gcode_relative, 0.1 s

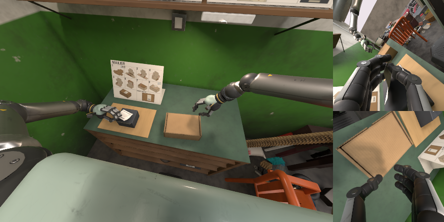R 565 -102 961, -1 51 -86, 50 74 44, 26, tips 0 -23 144, 23 21 147, 0 21 146, -23 22 146. L 428 387 950, -8 -99 -15, -52 17 -84, 0, tips 0 6 144, 23 -2 144, 0 -8 147, -23 -3 145. Base. Head 11 54. Camera 126 16 1532, 57 11 -81, 20 -98 0

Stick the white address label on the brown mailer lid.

T1 G91 G1 X0.0 Y0.0 Z0.0 A0.0 B0.0 C0.0 S26.3
T2 G91 G1 X6.7 Y-4.9 Z13.0 A-0.3 B4.2 C0.0 S0.0
